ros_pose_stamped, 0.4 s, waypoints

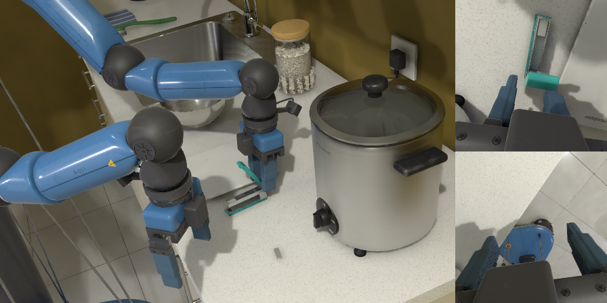R 617 -165 129, 0 0 -100, 0 -100 0, 94. L 621 143 46, -6 -7 -100, -77 64 0, 38. Camera 1003 -679 726, -40 73 -55, 91 38 -15
right_pose: {position: {x: 0.6171, y: -0.1649, z: 0.1294}, orientation: {x: 1.000, y: 0.000, z: -0.001, w: 0.000}}
right_gripper: {position: 0.0940}
left_pose: {position: {x: 0.6208, y: 0.1434, z: 0.0462}, orientation: {x: 0.423, y: -0.905, z: 0.020, w: 0.043}}
left_gripper: {position: 0.0378}

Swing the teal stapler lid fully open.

right_pose: {position: {x: 0.6167, y: -0.1652, z: 0.1295}, orientation: {x: 1.000, y: 0.000, z: 0.000, w: 0.000}}
left_pose: {position: {x: 0.6129, y: 0.1337, z: 0.0570}, orientation: {x: 0.418, y: -0.894, z: -0.071, w: -0.144}}
